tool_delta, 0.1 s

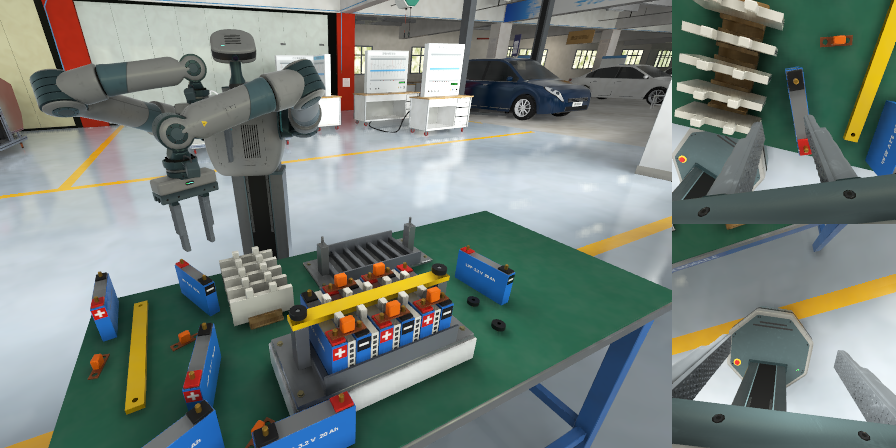R -407 241 1027, 0 100 0, -100 0 -1, 128. L -338 364 699, 1 100 1, -67 1 -74, 50. Base. Camera 538, -1 42 91, 100 2 0

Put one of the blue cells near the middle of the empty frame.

R500500500 L489526529499500497500
